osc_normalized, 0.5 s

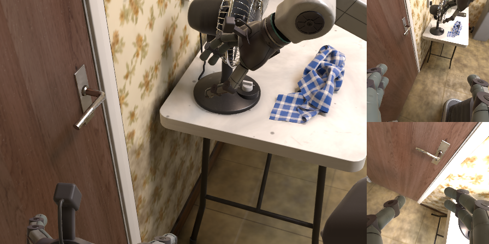R 497 -470 1149, 73 3 -68, 34 -88 33, 63, tips 0 -46 146, 12 35 147, -12 35 147. L 453 13 1253, 24 -76 -61, -96 -28 -3, 126, tips 0 75 145, 12 -74 147, -12 -74 147. Camera 217 295 1722, 31 -69 -65, -92 -38 -4

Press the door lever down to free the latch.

[0.562, 0.185, -0.196, -0.342, 0.051, 0.435, 0.32, 0.000, 0.072, -0.006, 0.000, -0.042, -0.006, 0.000, -0.042, -0.006, 0.000, 0.000, 0.000, 0.000, 0.000, 0.000, -1.00, 0.000, 0.000, 0.000, 0.000, 0.000, 0.000, 0.000, 0.000, 0.000]
